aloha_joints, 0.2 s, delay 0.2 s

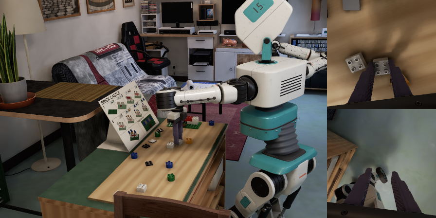R joints 134 92 -111 133 -74 108 -97, 280 -370 194, 0 0 -100, -63 -78 0, 44. L joints 91 67 -103 119 -96 79 73, 382 293 33, 0 0 -100, 33 -94 0, 30. Torso joints 330. Base. Camera -897 1406 803, 74 -59 -33, -64 -77 -4
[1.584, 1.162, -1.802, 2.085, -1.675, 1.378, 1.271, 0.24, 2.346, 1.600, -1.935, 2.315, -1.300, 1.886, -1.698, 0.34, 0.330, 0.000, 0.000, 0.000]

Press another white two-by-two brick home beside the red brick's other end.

[1.625, 1.144, -1.762, 2.076, -1.620, 1.436, 1.271, 0.00, 2.346, 1.600, -1.936, 2.314, -1.300, 1.885, -1.699, 0.34, 0.330, 0.000, 0.000, 0.000]
